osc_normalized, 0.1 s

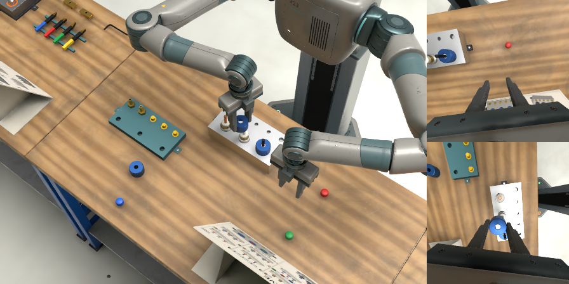R 469 -7 181, 1 0 -100, -96 27 -1, 47. L 552 240 162, 0 0 -100, 0 100 0, 48. Base. Camera 1227 569 1701, -37 -34 -86, -62 78 -4

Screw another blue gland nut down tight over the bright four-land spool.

[-0.006, 0.002, -0.024, -0.002, 0.001, 0.005, 0.42, 0.000, 0.000, 0.000, 0.000, 0.000, 0.000, 0.25, 0.000, 0.000, 0.000]
